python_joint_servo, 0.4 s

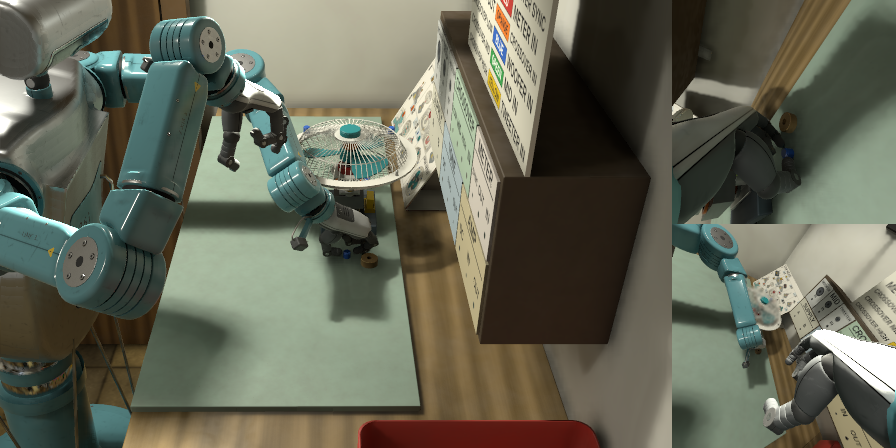R joints 113 44 -49 107 98 -98 23, 468 -164 1145, 0 0 -100, 71 71 0, 40, tips 15 9 115, 15 84 117, 6 44 74. L joints 106 6 -110 80 56 -87 84, 607 70 816, -6 34 -94, -98 -17 0, 9, tips 17 -29 106, 18 -65 107, 6 -43 74. Torso joints 192. Base. Camera 573 -1144 1671, 1 84 -54, 100 -1 1
right.servo_j([1.971, 0.771, -0.858, 1.870, 1.706, -1.713, 0.394])
right.gripper.move(0.040)
right.move_thumb(0.015, 0.009, 0.115)
right.move_index(0.015, 0.084, 0.117)
right.move_middle(0.006, 0.044, 0.074)
left.servo_j([1.843, 0.101, -1.911, 1.393, 0.983, -1.518, 1.463])
left.gripper.move(0.009)
left.move_thumb(0.017, -0.029, 0.106)
left.move_index(0.018, -0.065, 0.107)
left.move_middle(0.006, -0.043, 0.074)
torso.move(0.192)
base.move(0.000, 0.000, 0.000)

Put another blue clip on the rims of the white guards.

right.gripper.move(0.039)
left.servo_j([1.842, 0.102, -1.912, 1.393, 0.982, -1.517, 1.463])
left.gripper.move(0.002)
left.move_thumb(0.017, -0.034, 0.106)
left.move_index(0.018, -0.060, 0.107)
